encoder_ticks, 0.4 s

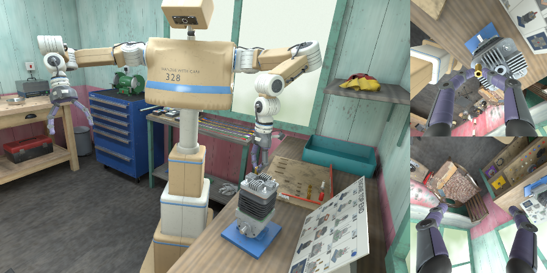R joints 62 71 -46 107 -83 3 15, 404 -373 1212, 30 33 -89, -35 91 22, 120, tips 0 -68 146, 0 68 147. L joints 104 42 -125 104 -62 4 -8, 376 323 1104, 0 0 -100, 93 38 0, 8, tips 0 12 145, 0 -12 146. Torso joints 746. Base. Camera 1174 189 1519, -93 -8 -36, -11 99 6
2755,2852,1523,3271,1103,2083,2221,120,0,-68,146,0,68,147,3231,2521,620,3230,1338,2095,1962,8,0,12,145,0,-12,146,746,0,0,2048

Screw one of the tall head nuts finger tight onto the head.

2754,2852,1523,3271,1105,2082,2220,120,0,-68,146,0,67,147,3232,2514,612,3224,1343,2100,1381,0,0,-6,136,0,14,132,747,0,0,2048
